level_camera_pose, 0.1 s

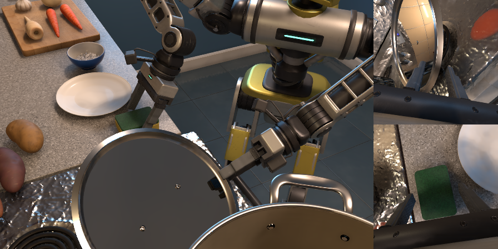R -96 602 732, -44 87 -22, -45 0 89, 86. L 101 587 533, -83 45 -33, 21 80 56, 40. Camera 638, 2 65 76, 100 -3 0
R476651433456587478455500589086 L525647383417545467521580556040

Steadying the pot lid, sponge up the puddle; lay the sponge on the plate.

R475653432456587478455500589046 L523648382417545467520580556014
